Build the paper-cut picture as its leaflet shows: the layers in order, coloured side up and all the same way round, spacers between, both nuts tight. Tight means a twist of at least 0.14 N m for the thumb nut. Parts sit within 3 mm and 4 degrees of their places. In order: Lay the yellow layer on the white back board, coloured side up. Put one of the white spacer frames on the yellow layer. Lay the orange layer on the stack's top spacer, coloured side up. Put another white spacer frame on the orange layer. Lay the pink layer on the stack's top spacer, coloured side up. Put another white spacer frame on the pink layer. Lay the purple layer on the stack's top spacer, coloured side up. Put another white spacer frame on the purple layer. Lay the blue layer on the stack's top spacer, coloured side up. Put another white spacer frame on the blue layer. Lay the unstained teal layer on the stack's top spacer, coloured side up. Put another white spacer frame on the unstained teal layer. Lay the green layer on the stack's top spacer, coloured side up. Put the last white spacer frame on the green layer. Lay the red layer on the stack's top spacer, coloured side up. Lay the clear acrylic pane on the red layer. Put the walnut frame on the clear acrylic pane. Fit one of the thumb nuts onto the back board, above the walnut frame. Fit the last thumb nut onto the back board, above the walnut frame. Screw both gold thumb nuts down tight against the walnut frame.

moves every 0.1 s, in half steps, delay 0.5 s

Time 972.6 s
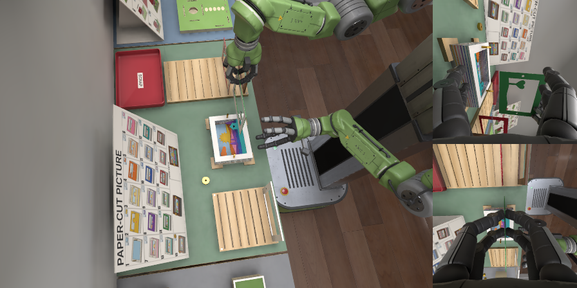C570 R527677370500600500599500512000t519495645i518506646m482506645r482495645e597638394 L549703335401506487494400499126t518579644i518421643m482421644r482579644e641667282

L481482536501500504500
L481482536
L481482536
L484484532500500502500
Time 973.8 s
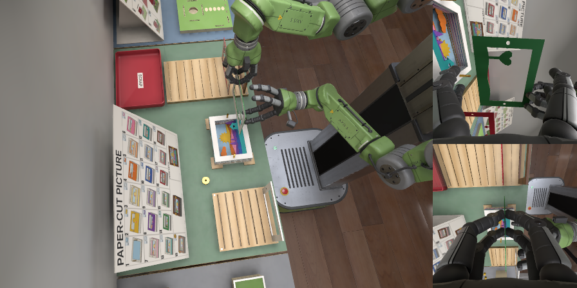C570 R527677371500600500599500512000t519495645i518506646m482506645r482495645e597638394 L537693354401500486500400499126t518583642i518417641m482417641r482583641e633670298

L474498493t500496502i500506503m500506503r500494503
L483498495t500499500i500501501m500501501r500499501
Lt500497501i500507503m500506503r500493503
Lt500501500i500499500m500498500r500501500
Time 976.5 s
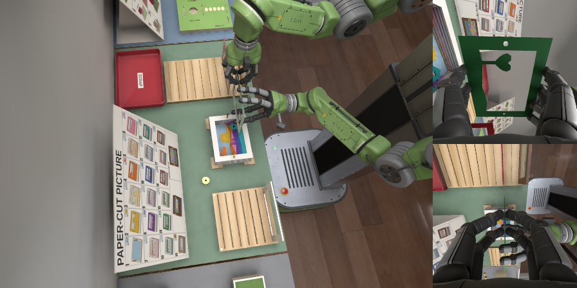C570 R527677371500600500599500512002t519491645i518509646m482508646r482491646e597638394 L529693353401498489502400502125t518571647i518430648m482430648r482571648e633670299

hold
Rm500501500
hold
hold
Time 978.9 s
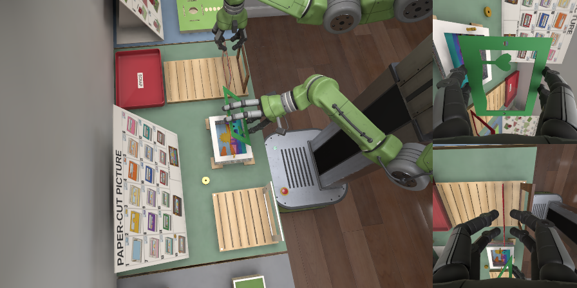C570 R522691415500600500599500513019t519482646i518517647m482517646r482483647e596644404 L529695340422562489439421492125t518571647i518430648m482430648r482571648e637666298

L492518491504498460500
L492518491504498460500
L492518489505500462500
R502500500 L492520491505500462500
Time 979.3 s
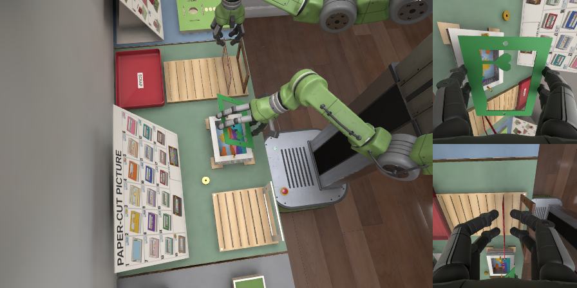C570 R521694421500600500599500513019t519482646i518517647m482517646r482483647e596645405 L528699338442581493419442490125t518571647i518430648m482430648r482571648e628665304

L492522491505500462500
L495524493504500467500
L497528495504500471500
L499526496504500477500
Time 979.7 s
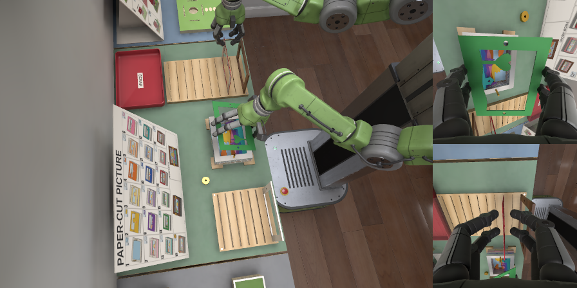C570 R521694421500600500599500513019t519482646i518517647m482517646r482483647e596645405 L526703337468595496406467488125t518571647i518430648m482430648r482571648e616662309

L502518498501500485500t500480504m500527505
L504508499500500492500
L502502500
hold
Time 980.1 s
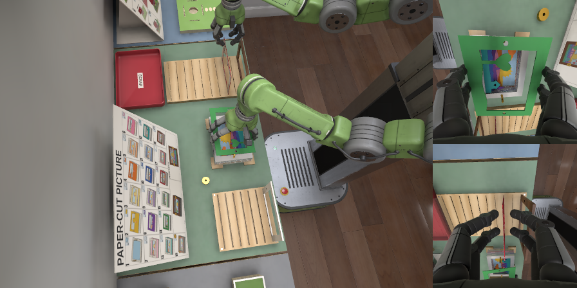C570 R521694421500600500599500513019t519482646i518517647m482517646r482483647e596645405 L525708335490599498401490487125t518571647i518430648m482430648r482571648e605659312

hold
hold
L502500498502500502500
L502504498503500504500
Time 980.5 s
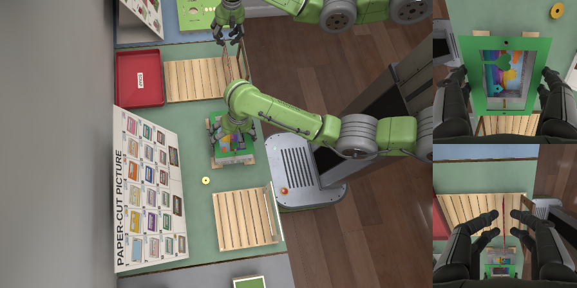C570 R521694421500600500599500513019t519482646i518517647m482517646r482483647e596645405 L525712335501600500401501487125t518570647i518430648m482430648r482571648e599657313

L502510498
L504514497503500504500
L504518497
L504522497
L502526500
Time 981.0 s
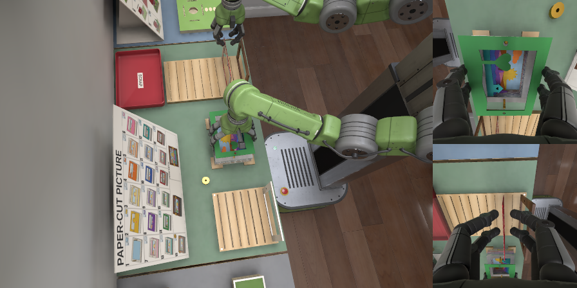C570 R521694421500600500599500513019t519482646i518517647m482517646r482483647e596645405 L525712335500600500401500487125t518570647i518430648m482430648r482571648e599657312

L502530500
L502522500
L502512498t500485504i500521505m500520505r500479505
Lt500495501i500507502m500507502r500493502
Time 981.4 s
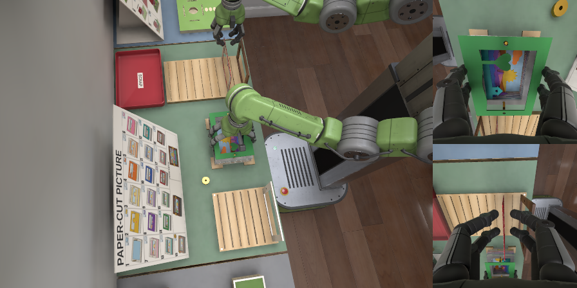C570 R521694421500600500599500513019t519482646i518517647m482517646r482483647e596645405 L525716335498600502401498487125t518570647i518430648m482430648r482571648e601658312

Lt500501500i500499500m500499500r500501500
Lt500501500i500499500m500499500r500501500
Lt500502501i500499500m500499500r500502500
Lt500502500i500499499m500499499r500502499
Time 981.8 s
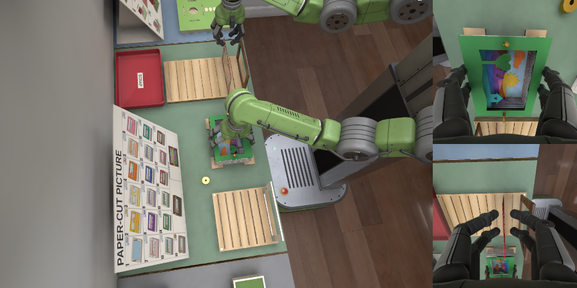C570 R521694421500600500599500513019t519482646i518517647m482517646r482483647e596645405 L525721335498600502401498487125t518570647i518430648m482430648r482570648e601659312

Lt500505497i500495497m500495497r500505497
Li500494497m500494497r500505497
Li500496498m500496498r500503498
Lt500502499i500498499m500498499r500502499
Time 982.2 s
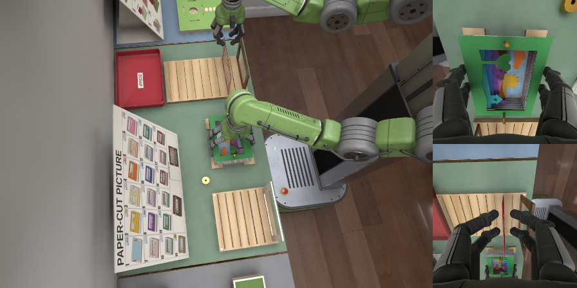C570 R521694421500600500599500513019t519482646i518517647m482517646r482483647e596645405 L525722335498600502401498487126t518573647i518427647m482427647r482573647e601659312

hold
hold
hold
hold
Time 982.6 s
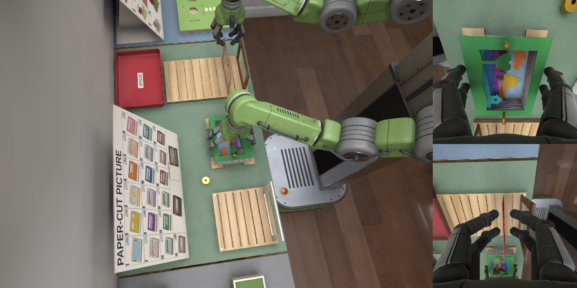C570 R521694421500600500599500513019t519482646i518517647m482517646r482483647e596645405 L525722335498600502401498487126t518578645i518422644m482423645r482578645e601659312

L502494500
L502486500498500498500t500494503i500502501m500502501r500497502
L503472495t500488503i500507503m500508503r500491503
L502458491498500498500t500486502i500511503m500511503r500487502
L508446480t500492500i500510502m500510502r500488501
L516438466500500498500t500498500i500511501m500511501r500489500
